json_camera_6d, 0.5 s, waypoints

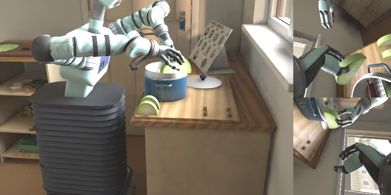R 118 -120 1161, 78 62 13, 35 -59 73, 31, tips 13 18 105, 18 61 105, 3 62 106. L 104 -165 1371, 27 85 45, -41 -33 85, 20, tips 13 -23 104, 17 -54 105, 3 -55 105. Base. Camera 589, -3 -93 -37
{"right": {"position": [0.118, -0.120, 1.161], "rotation": [-0.526, 0.520, 0.673, 0.350, -0.589, 0.728], "gripper": 0.031, "thumb": [0.013, 0.018, 0.105], "index": [0.018, 0.061, 0.105], "middle": [0.003, 0.062, 0.106]}, "left": {"position": [0.104, -0.165, 1.371], "rotation": [-0.872, 0.413, -0.263, -0.412, -0.327, 0.851], "gripper": 0.020, "thumb": [0.013, -0.023, 0.104], "index": [0.017, -0.054, 0.105], "middle": [0.003, -0.055, 0.105]}, "base": [0.000, 0.000, 0.000]}

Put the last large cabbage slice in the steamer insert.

{"right": {"position": [0.118, -0.120, 1.161], "rotation": [-0.526, 0.520, 0.673, 0.350, -0.589, 0.728], "gripper": 0.031, "thumb": [0.012, 0.018, 0.105], "index": [0.018, 0.061, 0.105], "middle": [0.003, 0.062, 0.106]}, "left": {"position": [0.104, -0.199, 1.388], "rotation": [-0.680, 0.514, -0.522, -0.702, -0.251, 0.667], "gripper": 0.005, "thumb": [0.015, -0.043, 0.097], "index": [0.017, -0.040, 0.100], "middle": [0.003, -0.049, 0.103]}, "base": [0.000, 0.000, 0.001]}
